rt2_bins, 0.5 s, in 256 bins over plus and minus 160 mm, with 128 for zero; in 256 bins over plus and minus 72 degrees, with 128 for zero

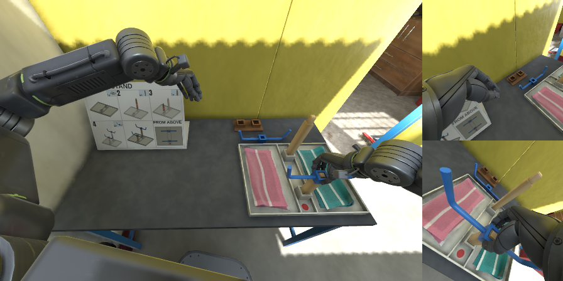R 423 -275 158, -15 -3 -99, 97 21 -15, 30, tips 13 18 104, 17 60 105, 3 60 105, -11 59 102, -23 57 92. L 523 131 327, 1 -43 -90, -100 -2 0, 0, tips 13 -37 105, 18 -45 106, 4 -42 105, -11 -42 102, -23 -44 92. Base. Camera 128 14 611, 63 12 -77, 19 -98 0

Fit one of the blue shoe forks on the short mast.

0 128 128 140 128 128 128 106 127 105 132 128 144 130 128 140 129 128 140 129 128 140 128 128 128 128 128 128 128 255 128 128 128 128 128 128 128 128 128 128 128 128 128 128 128 128 128 128
